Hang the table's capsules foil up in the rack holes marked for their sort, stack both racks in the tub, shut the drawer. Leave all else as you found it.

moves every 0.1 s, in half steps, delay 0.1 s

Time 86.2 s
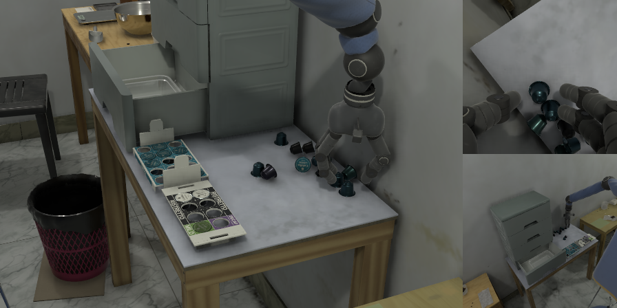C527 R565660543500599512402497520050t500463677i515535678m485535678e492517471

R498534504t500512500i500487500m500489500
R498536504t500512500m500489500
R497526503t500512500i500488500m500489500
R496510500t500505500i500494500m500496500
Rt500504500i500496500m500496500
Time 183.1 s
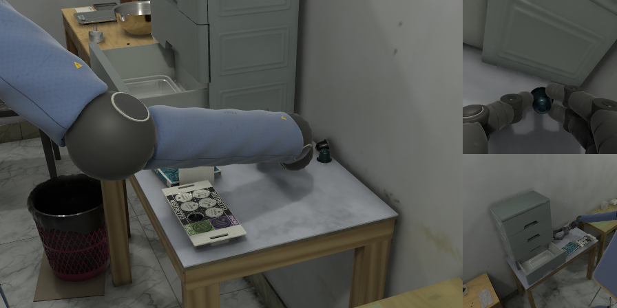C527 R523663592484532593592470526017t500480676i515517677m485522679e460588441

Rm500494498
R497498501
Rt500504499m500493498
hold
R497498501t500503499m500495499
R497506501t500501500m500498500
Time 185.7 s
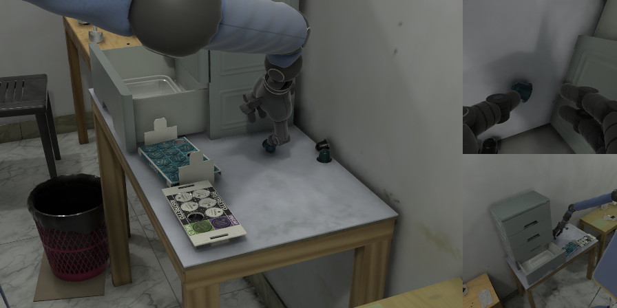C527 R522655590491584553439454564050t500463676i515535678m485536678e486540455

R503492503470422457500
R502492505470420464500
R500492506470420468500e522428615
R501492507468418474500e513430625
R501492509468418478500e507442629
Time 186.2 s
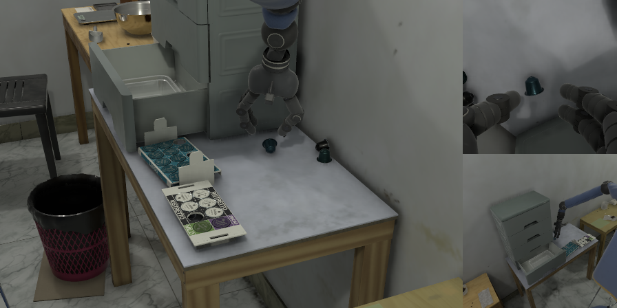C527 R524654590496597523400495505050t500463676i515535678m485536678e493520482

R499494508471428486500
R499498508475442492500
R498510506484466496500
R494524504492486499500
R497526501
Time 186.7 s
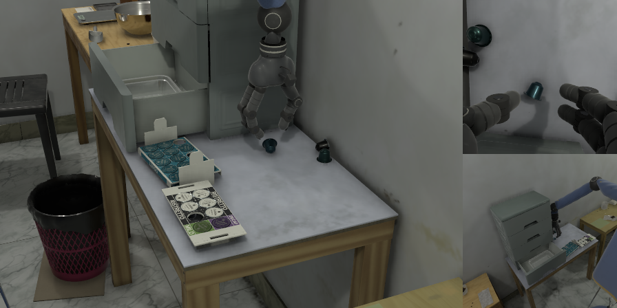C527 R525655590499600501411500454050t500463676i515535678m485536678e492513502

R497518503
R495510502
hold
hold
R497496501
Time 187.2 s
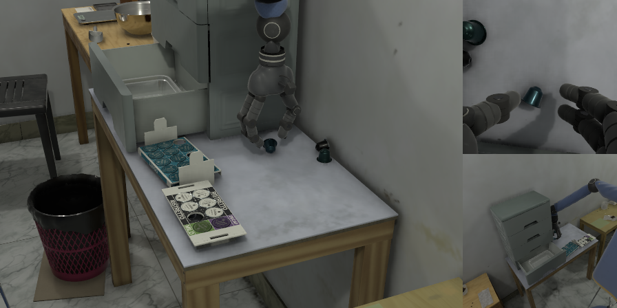C527 R525659591499600500411499454050t500463676i515535678m485536678e492516504

R499498502t500504501i500495500m500495500
R504512506500512500500t500511501i500488500m500487500
R509528510500522500500t500512500i500487500m500487500
R508534508501520498500t500513500i500488500m500487500
R503530503501512498500t500504499i500497499m500497499
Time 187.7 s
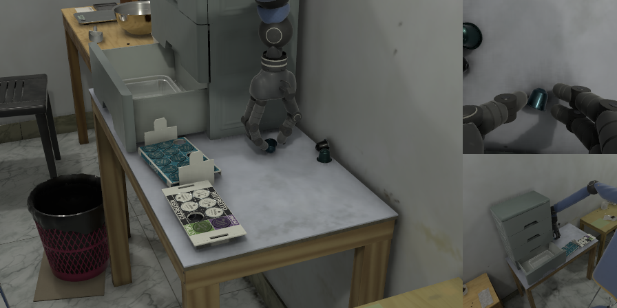C527 R527665592499600500407499464025t500475677i515523678m485523679e491521506

R498516499t500503500i500497500m500497500
Rt500502499i500498499m500497499
Rt500504499i500497499m500496499
R497494501
R497482501
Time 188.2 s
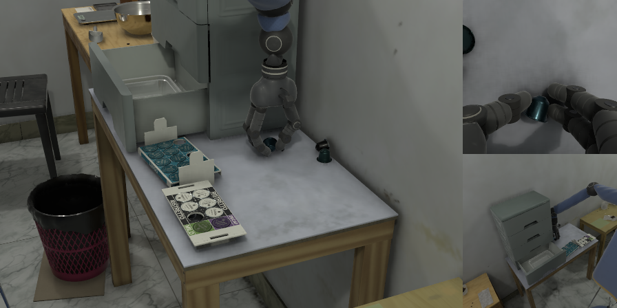C527 R527667592500600500406500466020t500478677i515519677m485521678e491523506

R496466500
R491454496e503470493
R479450493
R451466482
R423486470
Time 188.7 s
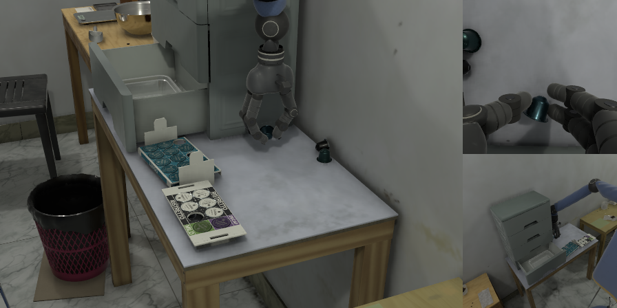C527 R521657590500600501406500466020t500478677i515519677m485521678e492515500

R403496462
R394496458
R390496457t500503499i500499500m500496499e502498458
R390496457t500504499
R393494460i500498500m500495499
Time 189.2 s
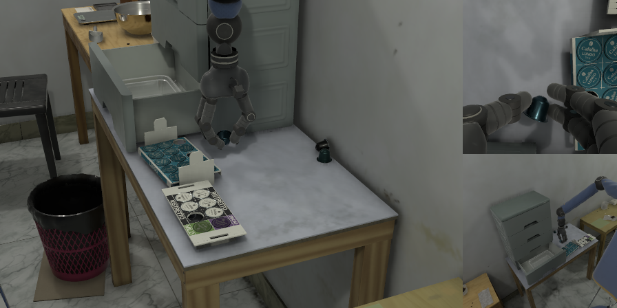C527 R493657578501600501406501466019t500478676i515518677m485521678e493514486

R402494464499498502500
R429498473t500504499m500494498e500502480
R457502484i500499500
R481504494
R492508499
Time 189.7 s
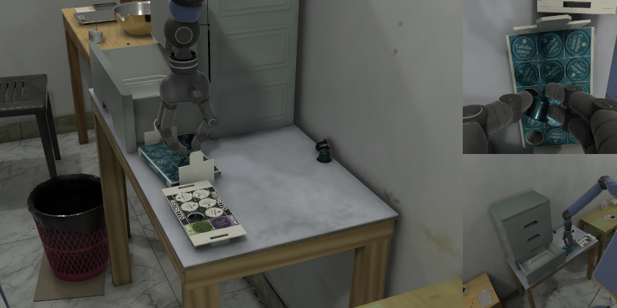C527 R476657572500600501406501465018t500479677i515516677m485521678e493515481

R497504501499500502500
hold
hold
R497486501
R501478503
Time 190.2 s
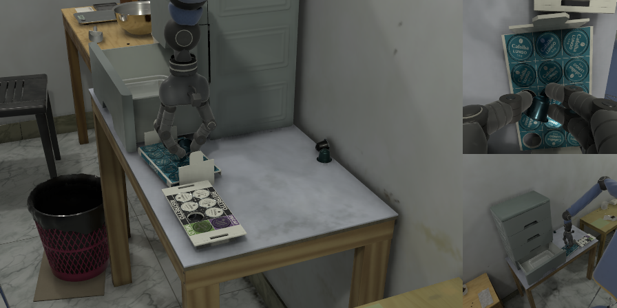C527 R476657572499600500406500465018t500479677i515516677m485521678e493515481

R509480510
R516490518
R518500520
R512508514
R504512506
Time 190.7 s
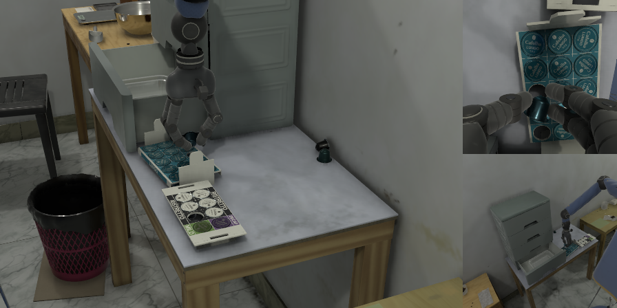C527 R480656575499600500406499465018t500479677i515516677m485521678e493514484

R499512502
hold
hold
hold
R498502499t500502499m500497499
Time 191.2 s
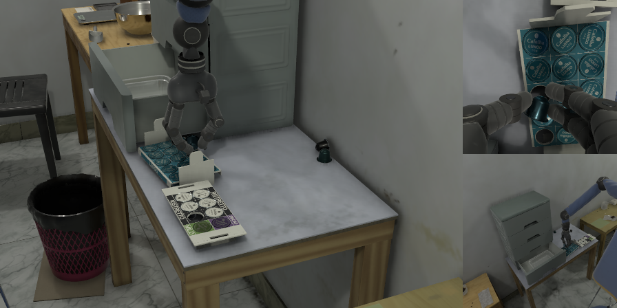C527 R480658575499600500406500465018t500479677i515516677m485521678e493516484

R501506498t500499500m500499500
R500504500t500498500i500502500m500502500
Rt500497500i500503500m500503500
R497494501t500497500i500505500m500504500
R500492500t500493500i500510501m500508500
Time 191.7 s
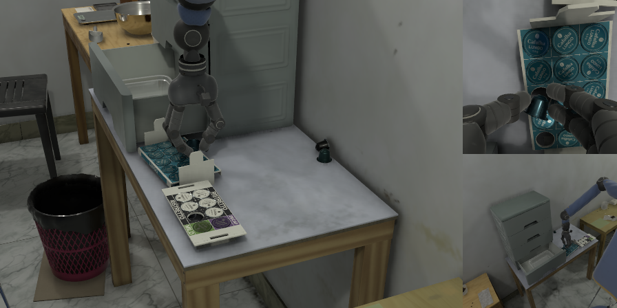C527 R481659575499600500406500465024t500476677i515519677m485524678e493516484

R513494501501506498500t500490500i500514501m500510500
R530496501503512497500t500491500
R557498504507522499500e499504476
R582500506510532498500i500503500e499506471
R596500507512536496500
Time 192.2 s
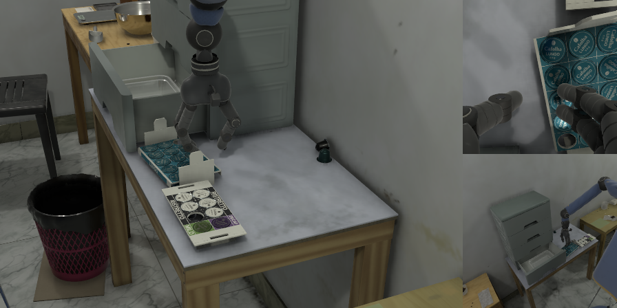C527 R494659576501600505402502481046t500465677i515532678m485534679e493517479

R602498505512538496500i500501500
R602496505512538498500
R601498507513538499500
R603500508513538499500e496522483
R603500508513538499500e496522490
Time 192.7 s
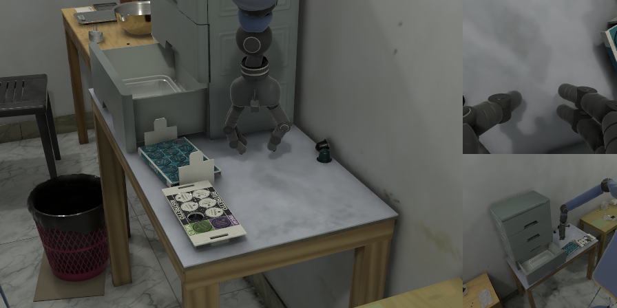C527 R523659578505599515402502518046t500465677i515533678m485534679e492522473

R600498509515538500500e498528499
R600500509515538500500e497530501
R598498510515536500500e497532507
R588500508514534502500e497532512
R566498508511526500500e498526514
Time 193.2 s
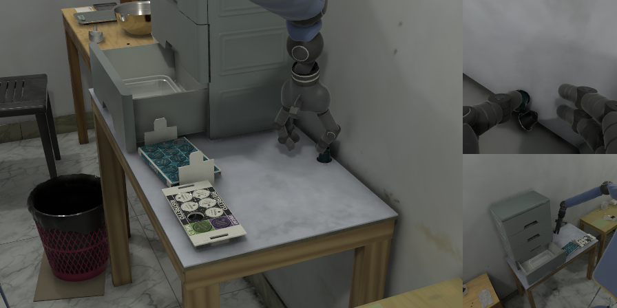C527 R551659580510596525414495551046t500465677i515533678m485534679e491528474

R537498505506516500500
R516496502
hold
hold
hold
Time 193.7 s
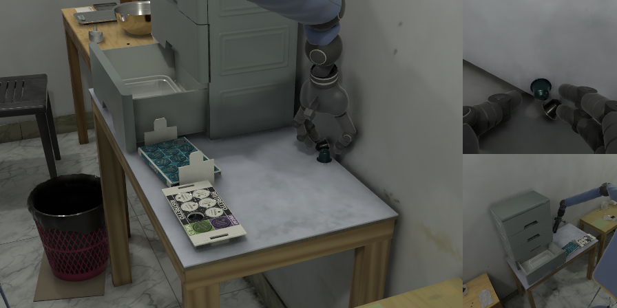C527 R557660580511596527418493557046t500465677i515533678m485534679e491530475

Rt500505500i500496500m500495500
R497502501i500495500m500494500
R497506503t500505500i500495500m500494500
R495508502t500501500i500499500m500499500
R496506500t500504499i500498499m500497499
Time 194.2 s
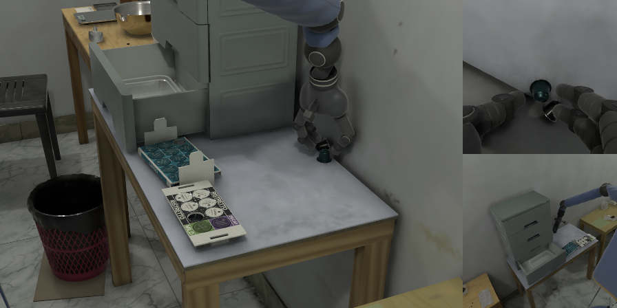C527 R556661581511596527418493557036t500470677i515529678m485528678e491531475

R497506501t500501500i500499500m500498500
R499508502t500504499i500497500m500496499
R498508504t500504499i500497500m500496499
R497508503t500501500i500501500m500499500
R497508503t500499501i500500501m500501501
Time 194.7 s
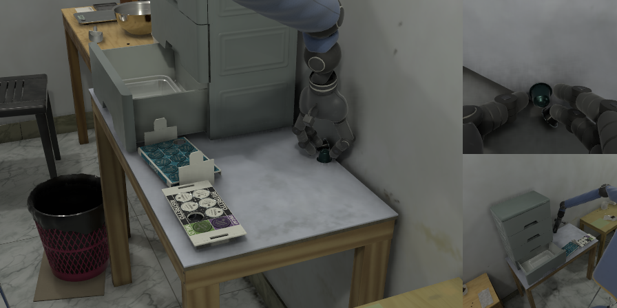C527 R557664581511595527418493557029t500474676i515526678m485524677e491533477

R497508501m500502501
R499506502i500499500m500501500
R498506504
R498504504
R497504501
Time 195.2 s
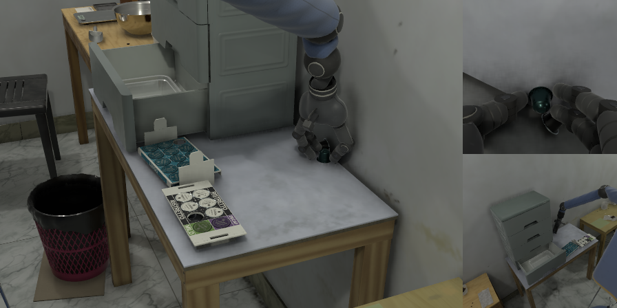C527 R557667581511596527418493557031t500472677i515526678m485526678e491535478

R498502499
R498496499
hold
hold
R497496501
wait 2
Rt500506500i500496500m500495500
hold
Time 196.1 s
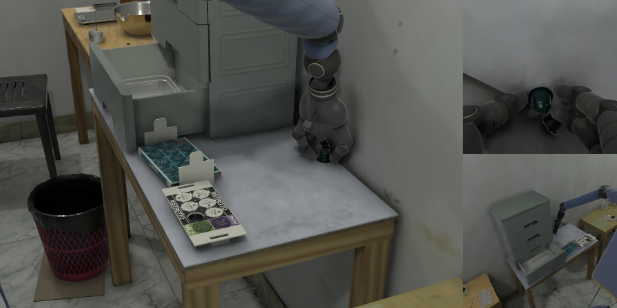C527 R557667581511595527418493557031t500473677i515526678m485526678e490535478

Rt500506500i500495500m500495500
Ri500495500m500496500
Rt500502499i500499500m500499500
Rt500505498i500499499m500496498
hold
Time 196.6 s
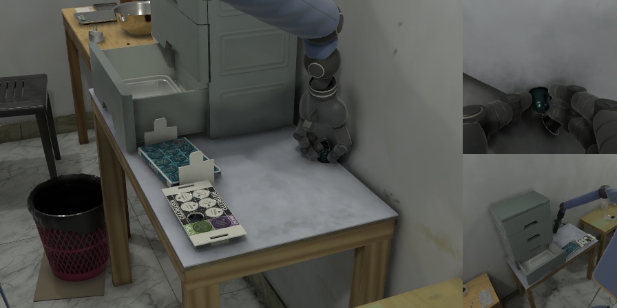C527 R557667581511595527418493557020t500478677i515520678m485522678e490535478

Rt500505498i500498499m500495498
R496494498
R496488498501502498500t500504499
R494484498502504501500
R487484499506512507500m500494499
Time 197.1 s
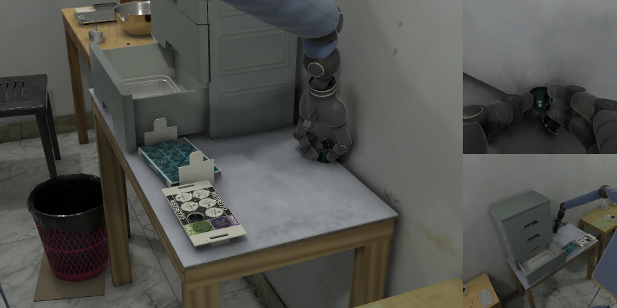C527 R557666581512595528419494558018t500481676i515519677m485522678e490534476

R480488502514526512500
R470494505524546525500
R458498507532560537500
R456498508536566543500
R456498508538568550500e468568431
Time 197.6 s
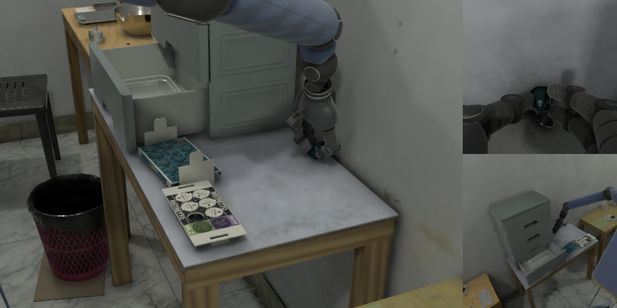C527 R549664583505590543451464580017t500481676i515519677m485521678e486546460

R456498508535566556500e464570440
R455496509534562559500e460576445
R455498509532558563500e457578452
R456498508531556567500e456578460
R458498508528552572500
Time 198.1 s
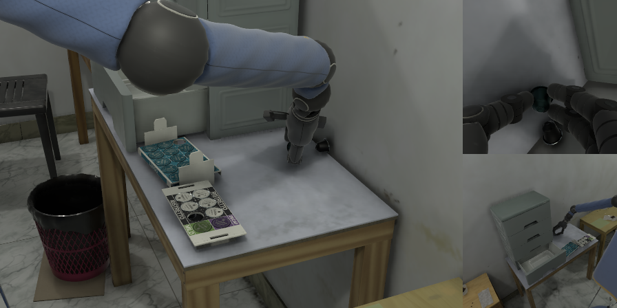C527 R537663586494572569530435570017t500481676i515519677m485521678e475565445

R458498508528548574500
R462498508526542573500
R465500505522534567500
R474502505516524550500
R483504504509514530500
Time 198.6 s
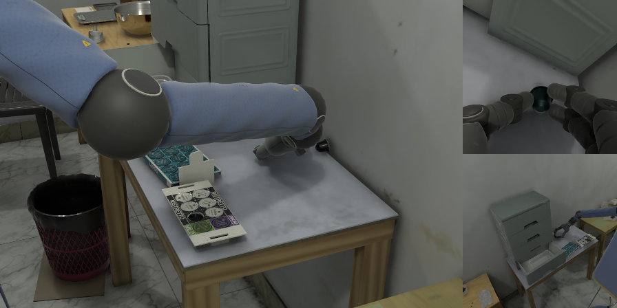C527 R527663587486548587587465534017t500480676i515519677m485521678e463583440

R490504502505506515500
R495504502
hold
hold
hold
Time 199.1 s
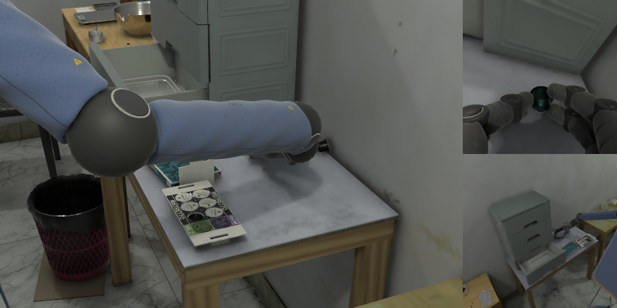C527 R526664588485543589592473529017t500481676i515519677m485521678e462585440

R498506499t500502500m500497499
R499514497t500501500m500499500
R499510497t500499500i500502500m500502500
Rt500497500i500503500m500503500
R498496499493498497500t500496500i500505500m500504500
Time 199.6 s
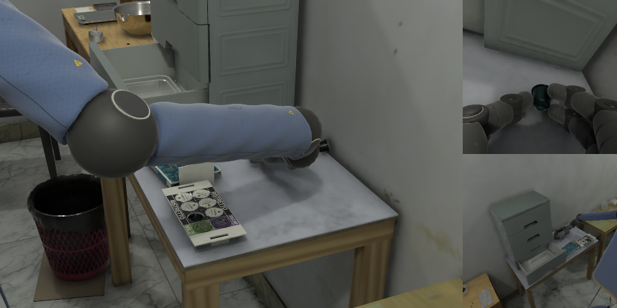C527 R526667587485543589592473529020t500479677i515520677m485523679e462586441

R497494501483498493500t500491500i500509501m500507500
R496490505473496487500t500489500i500510501m500509500e533456509
R495488507459492483500t500491500i500508501e545442523
R497486507451490482500e550438540
R494488508448490480500t500498500e554436557
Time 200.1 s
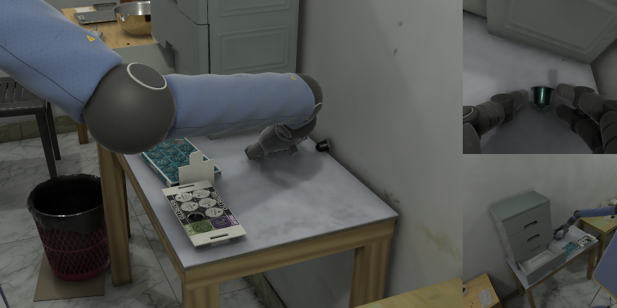C527 R526666588487569572586472542042t500467677i515531678m485532679e470574445

R497488507446488480500i500502500
R497490507445486481500
R494492510444486483500
R495492511445486486500
R496492509447486487500
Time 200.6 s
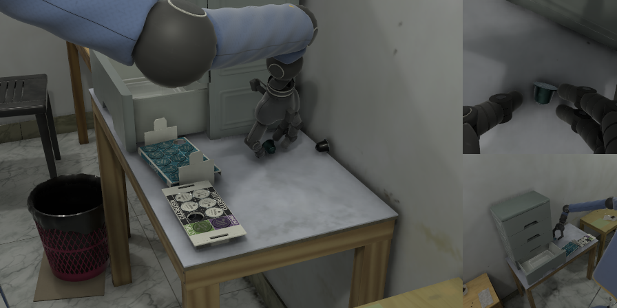C527 R526665589495596529576485563044t500466677i515533678m485533679e483559469

R494492508451486488500e530440642
R495492507462490493500e522442619
R498492506474494496500e510462586
R497496501e504484549
hold
